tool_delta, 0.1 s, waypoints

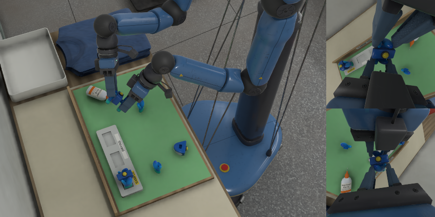R -181 1207 919, 5 84 -54, -6 -54 -84, 33. L -135 1248 891, -58 80 -16, 23 34 91, 33. Base. Camera 1403, -1 82 57, 100 1 0

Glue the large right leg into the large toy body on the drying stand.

R500500500500499500468 L504500500500501499490 B500500500
